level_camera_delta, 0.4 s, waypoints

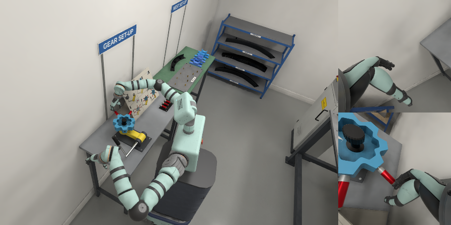R -226 1166 1171, 27 94 21, -75 34 -56, 32, tips 13 18 105, 14 63 105, 3 62 105. L -235 1057 609, 0 100 0, 97 0 -25, 81, tips 13 10 103, 18 -89 104, 3 -89 105. Base. Camera 1301, 11 69 71, 99 -15 0

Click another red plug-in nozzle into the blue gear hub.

R507499491500499499499t500500500i505497500 L502499499500500500500
